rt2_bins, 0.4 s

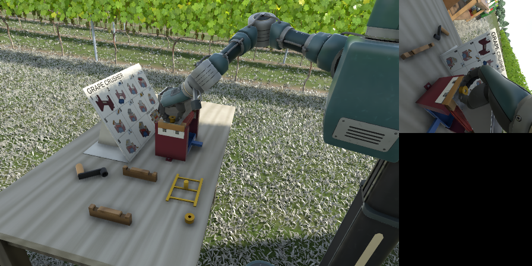R 567 -14 953, 17 -37 -91, 91 42 1, 17, tips 15 31 124, 24 62 124, 7 65 125, -10 42 56, -22 42 51. Base. Camera 146 639 1325, 37 -79 -48, -88 -47 8

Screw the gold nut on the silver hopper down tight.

0 127 129 128 129 129 88 249 128 128 128 128 128 128 127 127 127 128 129 127 128 128 128 128 128 128
